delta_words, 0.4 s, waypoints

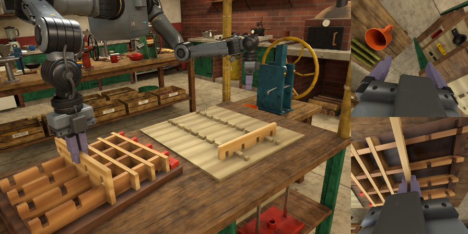R -258 319 590, 0 100 0, -70 1 -71, 11. L 352 367 1335, 0 100 0, -29 0 -96, 94. Base. Camera 435, -2 36 93, 100 6 0

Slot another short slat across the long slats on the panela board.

R left 57 down 1 near 31 tipaway 0 close 11 L right 0 B500500500
